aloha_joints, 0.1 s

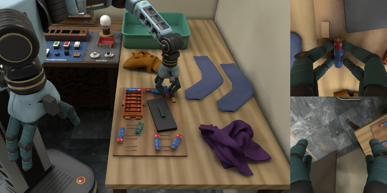R joints 122 43 -101 101 -65 97 147, 446 -163 294, 0 0 -100, 0 100 0, 112, tips 19 -66 131, 19 66 131, -19 66 131, -19 -66 131. L joints 99 70 -120 93 -88 68 -125, 464 409 28, 0 0 -100, -83 -56 0, 18, tips 19 17 131, 19 -17 131, -19 -17 131, -19 17 131. Torso joints 666. Base. Camera 775 -356 691, -36 67 -65, 87 50 3
[1.733, 1.226, -2.094, 1.621, -1.535, 1.194, -2.175, 0.16, 0.019, 0.017, 0.131, 0.019, -0.017, 0.131, -0.019, -0.017, 0.131, -0.019, 0.017, 0.131, 2.137, 0.747, -1.765, 1.758, -1.132, 1.689, 2.567, 1.00, 0.019, -0.066, 0.131, 0.019, 0.066, 0.131, -0.019, 0.066, 0.131, -0.019, -0.066, 0.131, 0.666, 0.000, 0.000, 0.000]

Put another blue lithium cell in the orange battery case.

[1.731, 1.225, -2.095, 1.620, -1.536, 1.191, -2.175, 0.16, 0.019, 0.016, 0.131, 0.019, -0.017, 0.131, -0.019, -0.017, 0.131, -0.019, 0.017, 0.131, 2.137, 0.747, -1.765, 1.757, -1.132, 1.689, 2.566, 1.00, 0.019, -0.066, 0.131, 0.019, 0.066, 0.131, -0.019, 0.066, 0.131, -0.019, -0.066, 0.131, 0.666, 0.000, 0.000, 0.000]
